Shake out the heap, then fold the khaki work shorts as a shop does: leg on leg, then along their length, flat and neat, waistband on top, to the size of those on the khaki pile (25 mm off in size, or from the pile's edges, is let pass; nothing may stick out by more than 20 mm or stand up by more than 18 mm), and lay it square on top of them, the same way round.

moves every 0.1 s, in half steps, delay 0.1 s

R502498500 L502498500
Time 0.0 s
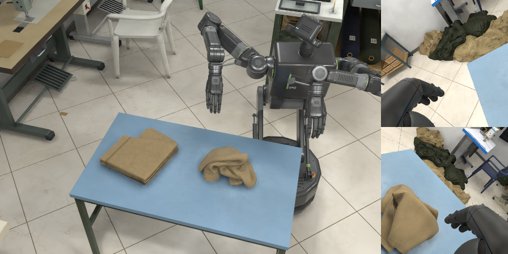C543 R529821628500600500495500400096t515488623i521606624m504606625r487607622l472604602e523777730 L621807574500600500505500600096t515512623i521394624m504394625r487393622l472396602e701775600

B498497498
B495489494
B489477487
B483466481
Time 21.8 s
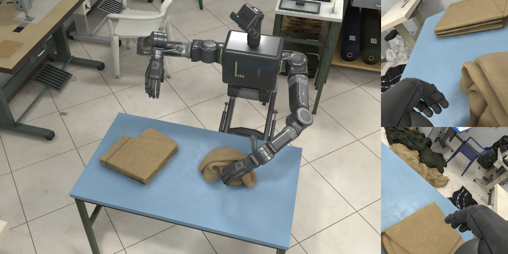C543 R461808640500600500481500402096t515488623i521606624m504606625r487607622l472604602e440805723 L545871557497598518599500513050t515485625i521420625m504421625r488419622l473419609e622829606

L500534512t499500500i500501500m500501500
L502532513t500492499i500506500m500504500e507514503
L504528513t499505501i500499501m500501501r500501500
L504524513l500501500
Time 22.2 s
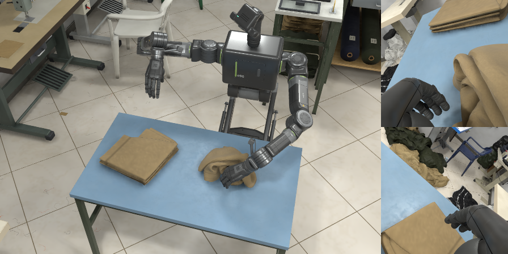C543 R461808640500600500481500402096t515488623i521606624m504606625r487607622l472604602e440805723 L544878559498598518599500513041t515479624i521424625m504423625r488423622l473421609e623833607

L502520513i500499500
L502518511t500502500
L501510506
hold
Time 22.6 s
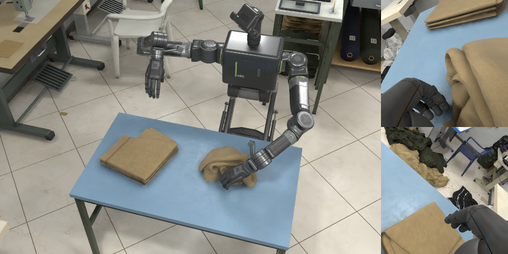C543 R461808640500600500481500402096t515488623i521606624m504606625r487607622l472604602e440805723 L545883561498598518599500513042t515481625i521425626m504424626r488424622l473422609e625836608

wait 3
L504498501
hold
hold
Lt501500500
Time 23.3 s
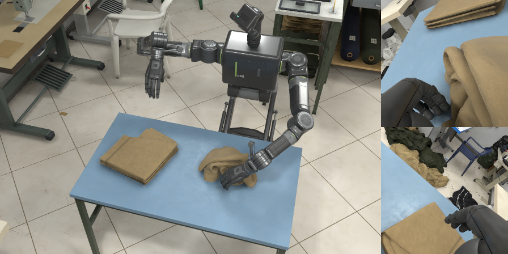C543 R461808640500600500481500402096t515488623i521606624m504606625r487607622l472604602e440805723 L545884561498598517599500513042t515482625i521425625m504424626r488424622l473422609e625836608

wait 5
Lt500501499
hold
hold
hold
L504500503t500500501i500501500m500501500r500503500l500502500
L503502505t500495500i500503499m500503499r500507500l500506500
L503504507t500499501i500502500r500502500l500502500
L503504507t500494499i500503499r500504500l500504500
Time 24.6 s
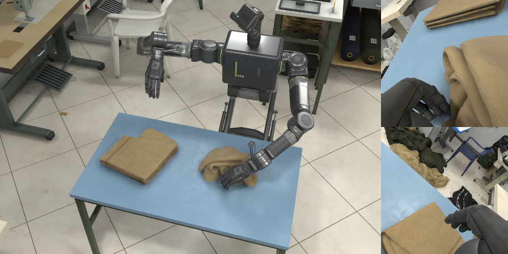C543 R461808640500600500481500402096t515488623i521606624m504606625r487607622l472604602e440805723 L545884562498598517599500513041t515481624i521426625m504425626r488426622l473424609e625837608

L503502505498500500500t501486497i500507499m500504499r500503500l500504500
Lt500500501i500499500m500500501r500498500l500498500
Lt500504501m500499501
Lt500506502i500498501m500500501r500499500l500498500
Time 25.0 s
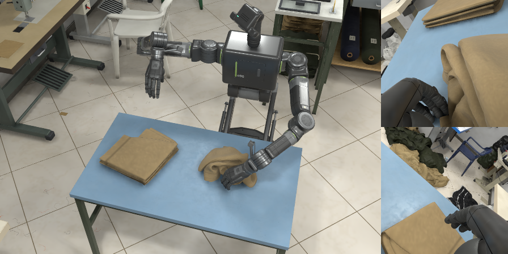C543 R461808640500600500481500402096t515488623i521606624m504606625r487607622l472604602e440805723 L545885562498599517599500513027t515472623i521431624m504429625r488430622l473428609e626837608

Lr500501500l500501500
Lt500498500m500503500r500503500l500503500
Lt500497500m500501500r500505500l500506500
Lt501488498i500505499m500503499r500506500
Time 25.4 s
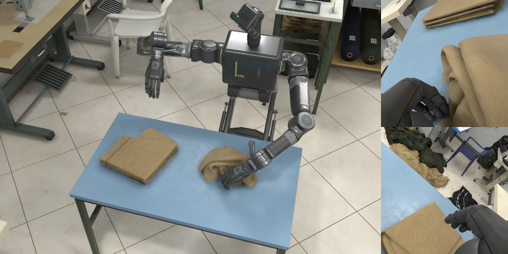C543 R461808640500600500481500402096t515488623i521606624m504606625r487607622l472604602e440805723 L545884562498599517599500513033t515477624i521429625m504429625r488429622l472427609e626837608

Lt502480495i500510498m500505499l500504500
Lt502477493i500512497m500507498r500503500l500503500
Lt503472488i500516495m500510497r500503500l500503500
Lt502483493i500511497r500503500l500504500
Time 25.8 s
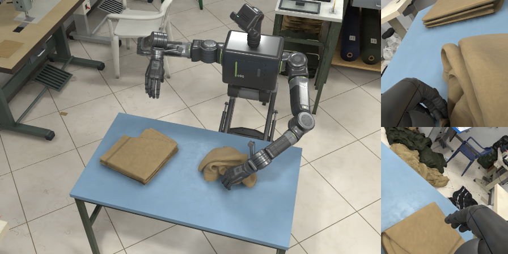C543 R461808640500600500481500402096t515488623i521606624m504606625r487607622l472604602e440805723 L545885562498599517599500513005t517457620i521439623m504435624r488435622l472432609e626837608

Lt500495498i500505499m500504499r500504500l500504500
Lt500500501i499503500m500501501l500504500
Li499504500m500502501r500503500
Lt500497500i499506499m500503500r500503500l500502500
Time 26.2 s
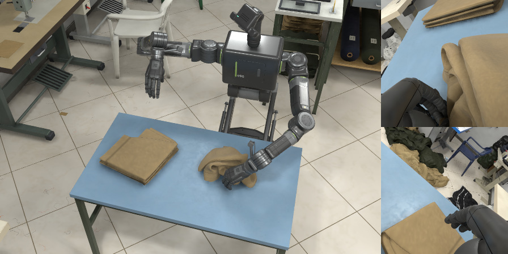C543 R461808640500600500481500402096t515488623i521606624m504606625r487607622l472604602e440805723 L545885562498599517599500513001t517454619i521439624m504438624r488439622l472437609e626837608

Lt500494498i500507498m500504499r500503500l500502500
Lt500492497i500508497m500505498r500503500l500503500
Lt501491496i500509497
Lt501490496i500510497m500505498
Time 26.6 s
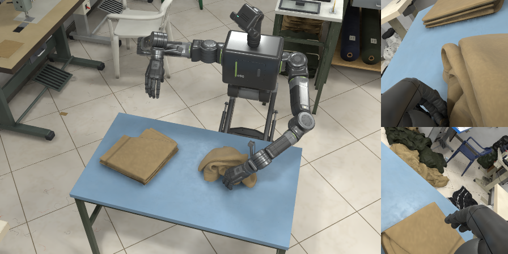C543 R461808640500600500481500402096t515488623i521606624m504606625r487607622l472604602e440805723 L545885562498599517599500513000t517454620i521440624m504439624r488442622l472440609e626837608

Lt501489496
Lt501488495i499511496m500505498
Lt501487494i499512496m501506498r500501500l500501500
Lt501486493i499513495m501507498
Lt501485493i499514495
Lt501484493r500501500
Lt502481491i499516494m500508497l501501500
Lt503478488i499519493m500509496r500501500
Lt503474484i499522491m500511495r500501500l500501500
L501494496t504470481i500525490m501512495r500501500l500501500
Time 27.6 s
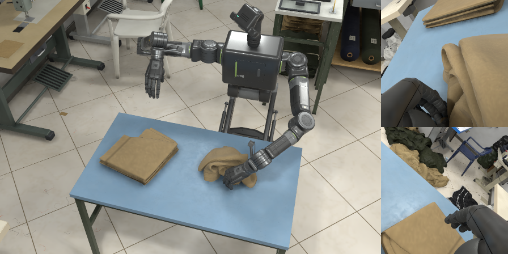C543 R461808640500600500481500402096t515488623i521606624m504606625r487607622l472604602e440805723 L545885562498599517599500513000t517453621i520439625m504442625r488444622l473443609e626837608

L502486490r500501500l500501500
L501474484r500501500l500501500
L500468480502500500500t506469480i504525489m501512494r500502500l500502500
L500462478500498502500i504526489
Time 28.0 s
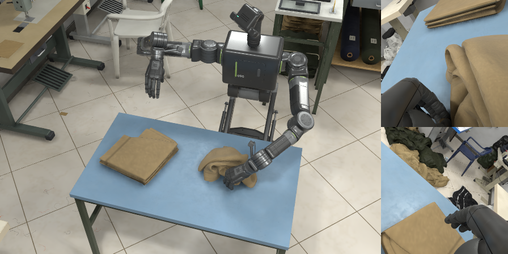C543 R461808640500600500481500402096t515488623i521606624m504606625r487607622l472604602e440805723 L545883560498599517599500513000t514453621i515439625m504443625r488446622l472444609e625836608

L504458480498496502500t506469480
L507454485493492503500t504469480
L508452489491488504500i498527488m500511495r500501500l500501500
L510452490489486506500
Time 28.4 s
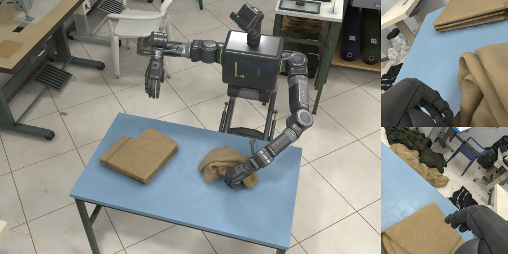C543 R461808640500600500481500402096t515488623i521606624m504606625r487607622l472604602e440805723 L545875556496599515599501516000t518452620i522439626m504444624r488447622l472445609e623832607

L510448492489486506500
L512448492488484508500t504469480m501511495e539486497
L512450492488484508500r500501500e539484497
L513452494491486506500
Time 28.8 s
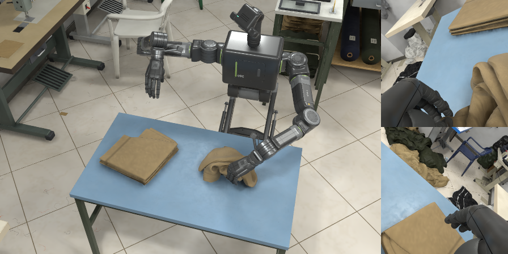C543 R461808640500600500481500402096t515488623i521606624m504606625r487607622l472604602e440805723 L546865554491599507596507525000t518452620i521439626m503445624r488448622l472446609e631830606

L513456496491486506500i498528487l500501500
L511456496491486506500m501511494
L511460498491488504500
L510464500493490505500
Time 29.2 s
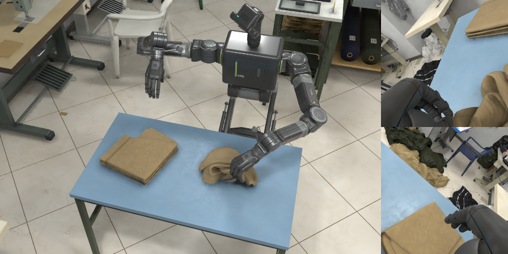C543 R461808640500600500481500402096t515488623i521606624m504606625r487607622l472604602e441805723 L548857552486599499593513534000t518451621i522439626m503445625r488449622l472447609e638827606

L510470500493492505500
L508478500495494503500
hold
hold
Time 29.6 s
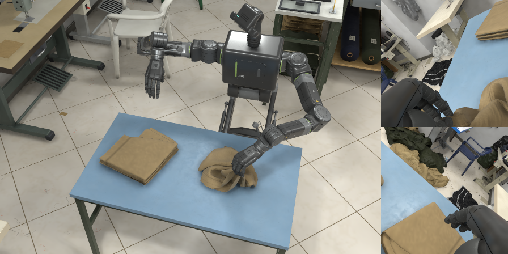C543 R461808640500600500481500402096t515488623i521606624m504606625r487607622l472604602e441805723 L550851552484599494590517539000t518451621i522438626m503446624r488449622l472447609e642826606

hold
L502498502
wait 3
R508496501496498499500 L506482503498496502500
R512494500494494499500 L509466506497494504500
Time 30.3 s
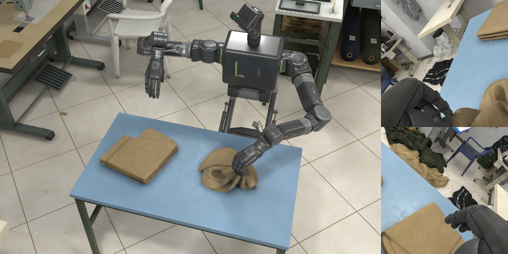C543 R461808640500600500481500402096t515488623i521606624m504606625r487607622l472604602e441805723 L550851552484599494590517539000t518451621i522438626m503446624r488449622l472447609e642826606

R516492501492492499500 L513452507495492505500
R518492501492492499500 L515450507497492506500
R518494499490492498500 L515446507497490506500
R518494499490492498500 L515442509495490505500
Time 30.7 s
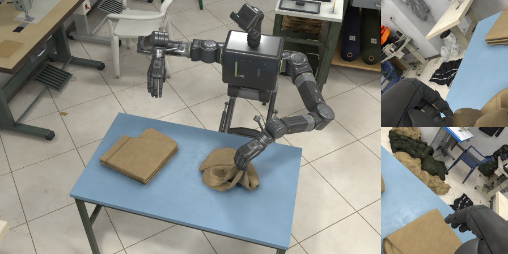C543 R464807640502600495486495401096t515488623i521606624m504606625r487607622l472604602e441805725 L552842553481598490587521544000t518451621i522438626m503446624r488449622l472447609e645824606

R520492500488490498500 L514436511495490507500
R523492498488488498500 L516432511495490507500e520472500
R525492499486488497500 L516428511495488507500
R525492499486488497500 L518426512495488507500
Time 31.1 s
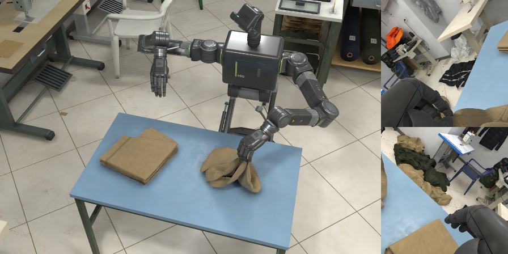C543 R467806639504599487493487401096t515488623i521606624m504606625r487607622l472604602e441805728 L554830554478596485583526549000t518451621i522438626m503446624r488449622l472447609e649820606

R527492499486488497500 L516424513494488509500
R525492499486488497500 L518420514494486509500
R527492497484486497500 L517416515494486509500
R527492499484486497500 L515414515494486509500
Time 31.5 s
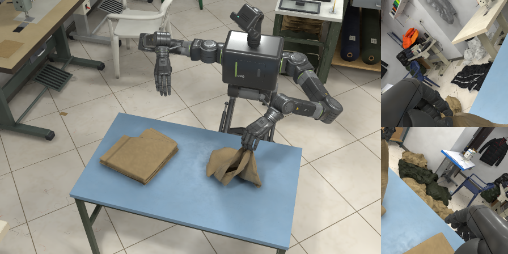C543 R472805638507597478501478402096t515488623i521606624m504606625r487607622l472604602e442805732 L557814556474594479576533556000t518451621i522438626m503446624r488449622l472447609e652814606

R527492499484486497500 L515412515494484509500
R529492497484484497500 L515412517492484511500e507460503
R529490497484484497500 L515410517492486511500
R529490497484486497500 L515410519490488510500
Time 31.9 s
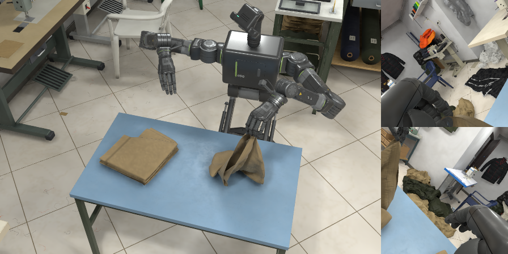C543 R478804637512594468511467406096t515488623i521606624m504606625r487607622l472604602e443805737 L559797559470591472568541561000t518451621i522438626m503446624r488449622l472447609e653807607

R529492497485486495500 L513410519488488510500
R529492497485486495500 L512410521488490510500
R529492497482484497500 L512410521488490510500
R529492499482484497500 L514412521486490510500
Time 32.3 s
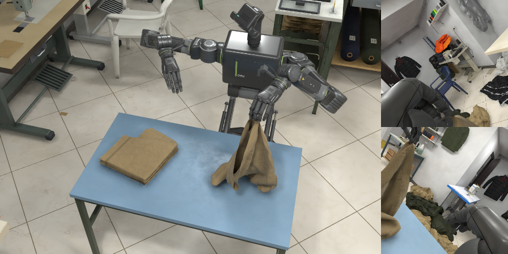C543 R483802635517590460519457412096t515488623i521606624m504606625r487607622l472604602e444805740 L561779562467587463560550563000t518451621i522438626m503446624r488449622l472447609e653800607

R527492497484486497500 L512412521486490510500
R527492497486486497500 L512412523488492512500m502510495e499456508
R527492497486486497500 L510416520488492510500
R527492497484486497500 L512420521488492510500
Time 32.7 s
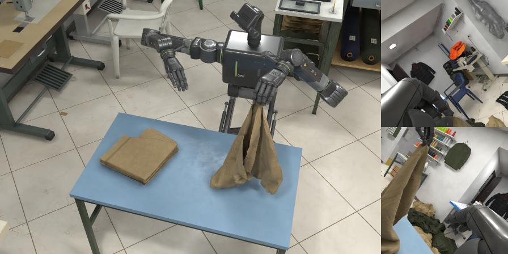C543 R489801634524585453527448419096t515488623i521606624m504606625r487607622l472604602e445805743 L563762566463581454552559562000t518451621i522439626m503446624r488449622l472447609e652792608

R525492499484486497500 L510422520488492510500
R525492499486488497500 L510424520488492510500t503469479
R523494498488488498500 L511428518488492508500
R523494498488488498500 L509432518490492508500
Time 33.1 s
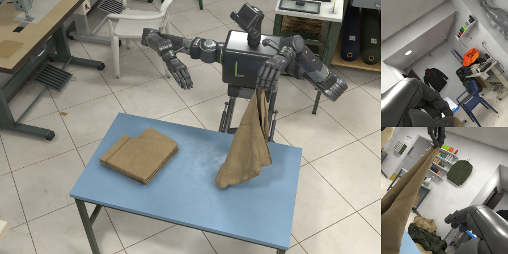C543 R493800633530579447533439428096t515488623i521606624m504606625r487607622l472604602e445805744 L565747569461574445545567559000t518451621i522439626m504446625r488449622l472447609e651784610

R521494498488490498500 L509436518490492508500
R521494498488490498500 L509440518491492506500
R519494497490490498500 L509442516491494506500
R516494499490492498500 L507448516493494507500
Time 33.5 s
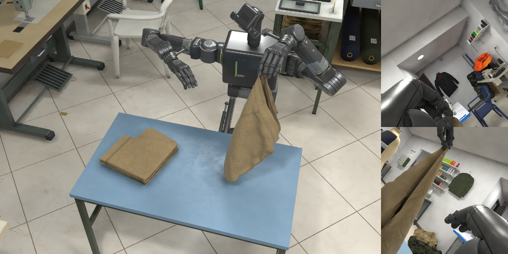C543 R497799632535575443537433435096t515488623i521606624m504606625r487607622l472604602e445805743 L566735572461569439538573557000t518451621i522439626m504446625r488449622l472447609e648778611

R516494499492494499500 L508454514493496507500
R514494501492494499500 L506458513493496505500
R510496500 L504472509
Le503488507
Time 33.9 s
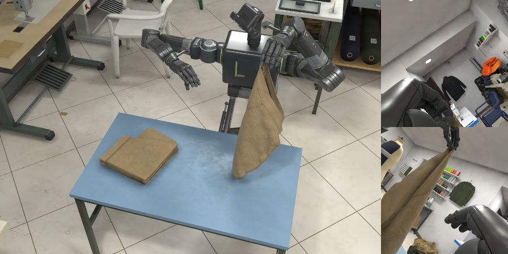C543 R500798632538571441539430441096t515488623i521606624m504606625r487607622l472604602e445805742 L566726574460564435534576555000t518451621i522439626m504446625r488449622l472447609e646774613

hold
hold
hold
hold
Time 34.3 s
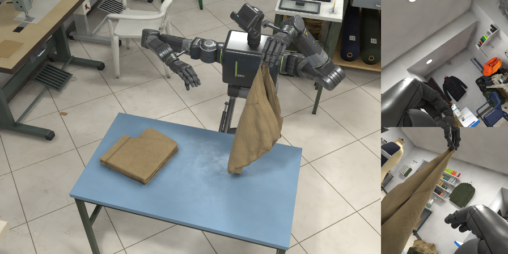C543 R500798632539571441539429441096t515488623i521606624m504606625r487607622l472604602e445805742 L566726574461564434534577555000t518451621i522439626m504446625r488449622l472447609e646772613

R504496503
R506496503 L506498503
hold
hold
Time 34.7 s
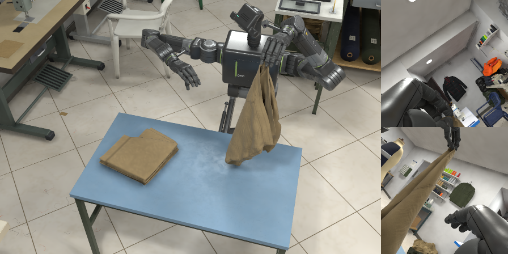C543 R500798632539571441539429441096t515488623i521606624m504606625r487607622l472604602e445805742 L566726574461564434534577555000t518451621i522439626m504446625r488449622l472447609e647772613

hold
hold
hold
hold
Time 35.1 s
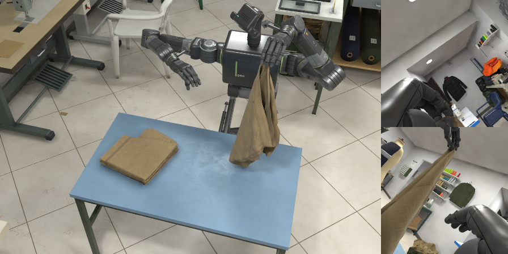C543 R500798632539571441539429441096t515488623i521606624m504606625r487607622l472604602e445805742 L567726574461564434534577555000t518451621i522439626m504446625r488449622l472447609e647772613

hold
hold
hold
hold
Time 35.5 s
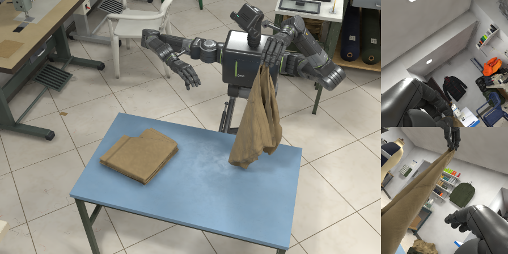C543 R500798632539571441539429441096t515488623i521606624m504606625r487607622l472604602e445805742 L567726574461564434534577555000t518451621i522439626m504446625r488449622l472447609e647772613

hold
hold
hold
hold
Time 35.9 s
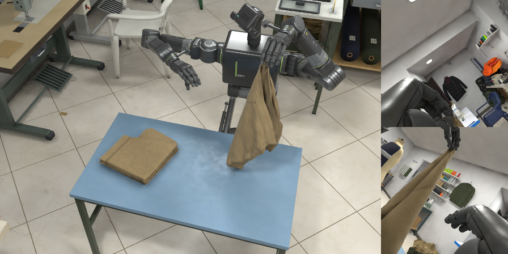C543 R500798632539571441539429441096t515488623i521606624m504606625r487607622l472604602e445805742 L567726574461564434534577555000t518451621i522439626m504446625r488449622l472447609e647772613

hold
hold
hold
hold
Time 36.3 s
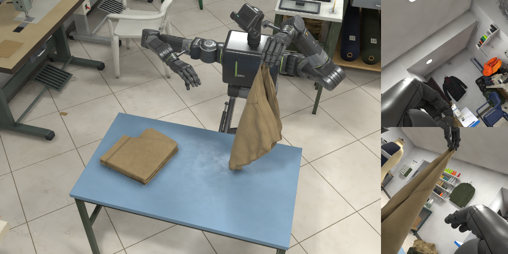C543 R500798632539571441539429441096t515488623i521606624m504606625r487607622l472604602e445805742 L567726574461564434534577555000t518451621i522439626m504446625r488449622l472447609e647772613

hold
hold
hold
hold
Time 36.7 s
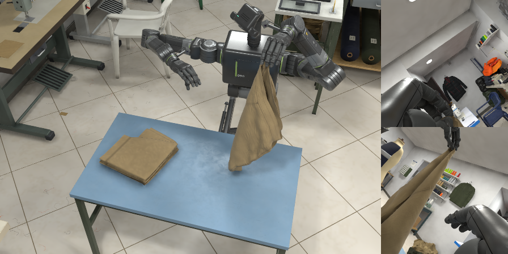C543 R500798632539571441539429441096t515488623i521606624m504606625r487607622l472604602e445805742 L567726574461564434534577555000t518451621i522439626m504446625r488449622l472447609e647772613

hold
hold
hold
hold
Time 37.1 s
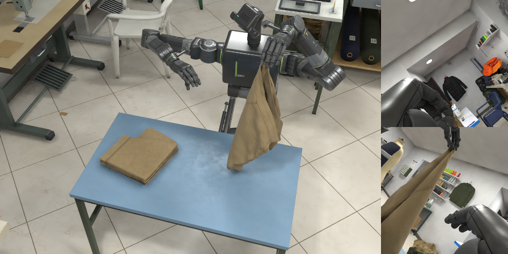C543 R500798632539571441539429441096t515488623i521606624m504606625r487607622l472604602e445805742 L567726574461564434534577555000t518451621i522439626m504446625r488449622l472447609e647772613

hold
hold
hold
hold
